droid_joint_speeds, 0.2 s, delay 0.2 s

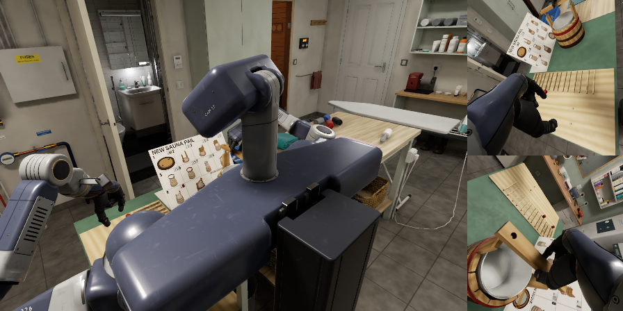R joints 61 92 -74 56 121 -90 -96, 552 -373 1146, 31 1 -95, -1 100 1, 14, tips 16 26 124, 15 65 126, 7 44 66, -10 42 59, -21 41 53. L joints 66 85 -53 111 102 -89 -4, 402 195 1194, 0 -1 -100, -62 79 -1, 29, tips 15 -16 124, 15 -77 125, 7 -44 74, -10 -40 66, -21 -39 59. Torso joints 647. Base. Camera -252 287 1645, 70 -56 -45, -64 -77 -4

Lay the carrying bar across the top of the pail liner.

[-0.01, -0.01, 0.00, -0.02, -0.01, 0.00, -0.01, 1.00, 0.000, 0.000, 0.000, 0.000, 0.000, 0.000, 0.000, 0.000, 0.000, 0.000, 0.000, 0.000, 0.000, 0.000, 0.000, 0.00, 0.00, 0.00, 0.00, 0.00, 0.00, 0.00, 0.70, 0.000, 0.000, 0.000, 0.000, 0.000, 0.000, 0.000, 0.000, 0.000, 0.000, 0.000, 0.000, 0.000, 0.000, 0.000, 0.000, 0.000, 0.000, 0.00]
